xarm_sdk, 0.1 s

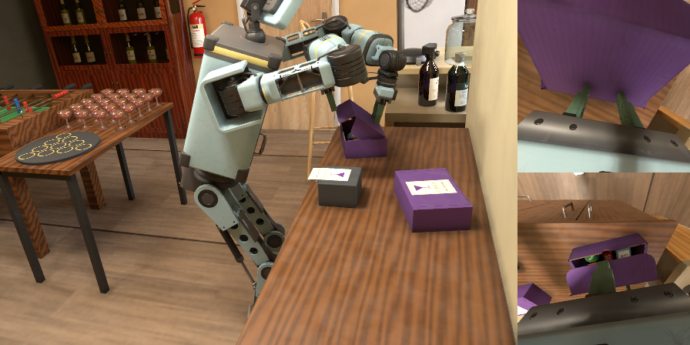R 339 1 157, 25 1 -97, -1 100 0, 0. L 489 21 102, -25 -2 -97, -1 100 -1, 48. Base. Camera 279 -1589 675, -13 89 -43, 99 10 -10
right.set_servo_cartesian([338.7, 1.2, 156.8, 179.7, 14.7, -179.2])
right.set_gripper_position(0)
left.set_servo_cartesian([489.1, 21.0, 102.3, -179.2, -14.7, -179.6])
left.set_gripper_position(374)
base.move(0.0, 0.0, 0.0)

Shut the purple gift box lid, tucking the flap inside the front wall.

right.set_servo_cartesian([345.7, 2.4, 141.8, 179.9, 14.6, -179.2])
left.set_servo_cartesian([488.5, 21.3, 100.0, -178.9, -14.5, -179.5])
base.move(0.1, 0.1, 0.0)
